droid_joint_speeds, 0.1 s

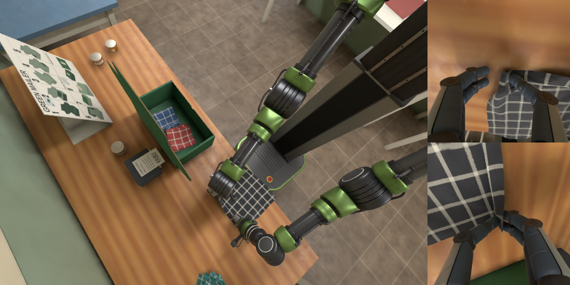R joints -17 36 37 7 -95 17, 625 -52 29, 29 0 -96, 96 -1 29, 0, tips 0 -5 144, 12 6 146, -12 7 146. L joints -2 31 43 39 -76 81, 626 142 18, 0 4 -100, 0 -100 -4, 34, tips 0 27 145, 12 -24 147, -12 -24 146. Torso joints 718. Base. Camera 765 -52 934, -28 -19 -94, -79 60 12

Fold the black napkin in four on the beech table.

[0.00, 0.01, -0.01, 0.00, 0.00, 0.00, 1.00, 0.000, 0.000, 0.000, 0.000, 0.000, 0.000, 0.000, 0.000, 0.000, 0.11, 0.03, -0.05, -0.01, -0.05, -0.10, 0.71, 0.000, 0.000, 0.000, 0.000, 0.000, 0.000, 0.000, -0.011, 0.001, 0.000, 0.000, 0.000, 0.00]
